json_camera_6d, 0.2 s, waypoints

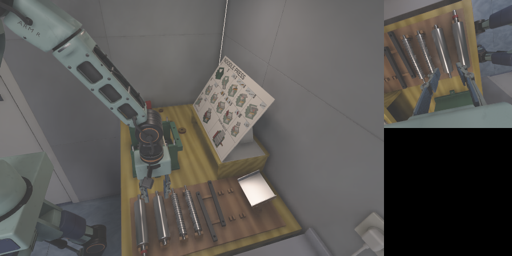R -118 217 672, -5 78 62, -96 13 -24, 51. Base. Camera 700, 4 -79 -62
{"arm": {"position": [-0.118, 0.217, 0.672], "rotation": [0.270, 0.606, -0.748, -0.962, 0.133, -0.239], "gripper": 0.051}, "base": [0.000, 0.000, 0.000]}

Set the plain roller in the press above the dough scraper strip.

{"arm": {"position": [-0.106, 0.253, 0.662], "rotation": [0.270, 0.602, -0.751, -0.962, 0.137, -0.236], "gripper": 0.051}, "base": [0.000, 0.000, 0.000]}
